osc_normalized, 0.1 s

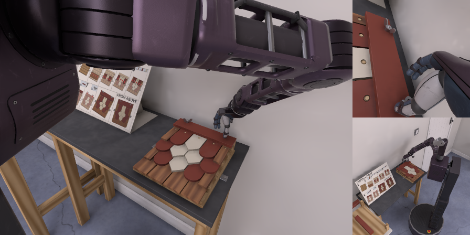R 483 -362 79, 0 0 -100, 92 39 0, 50, tips 12 5 104, 20 68 105, 6 68 105, -8 34 55, -18 33 50. Base. Camera -153 -272 475, 86 11 -50, 16 -98 6

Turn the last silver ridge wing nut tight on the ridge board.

[0.015, 0.011, 0.000, 0.000, 0.000, 0.000, 0.14, 0.006, 0.012, 0.001, 0.000, 0.000, 0.000, 0.000, 0.000, 0.000, 0.000, 0.000, 0.000, 0.000, 0.000, 0.000, 0.000, 0.000, 0.000]
